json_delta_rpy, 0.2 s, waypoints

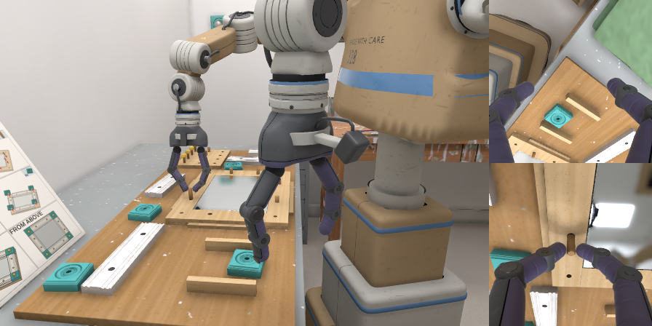R 482 -111 66, 4 14 -99, -96 30 0, 10, tips 0 -13 146, 0 14 147. L 357 349 170, 0 0 -100, 91 41 0, 80, tips 0 48 146, 0 -48 146. Base. Camera 465 691 374, -14 -94 -30, -99 16 -3

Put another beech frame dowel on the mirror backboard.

{"right": {"position": {"x": -0.3, "y": 0.9, "z": 7.1}, "rotation": {"roll": -0.1, "pitch": 0.3, "yaw": 0.5}, "grip": 0.10, "thumb": {"thumb_x": 0.0, "thumb_y": -1.4, "thumb_z": 0.0}, "index": {"index_x": 0.0, "index_y": 1.8, "index_z": 0.0}}, "left": {"position": {"x": -0.2, "y": -0.5, "z": 0.2}, "rotation": {"roll": 0.3, "pitch": 0.0, "yaw": -0.5}, "grip": 0.64, "thumb": {"thumb_x": 0.0, "thumb_y": 0.2, "thumb_z": 0.0}, "index": {"index_x": 0.0, "index_y": 0.9, "index_z": -0.1}}, "base": {"forward": 0.3, "left": 0.4, "turn_left": 0.0}}
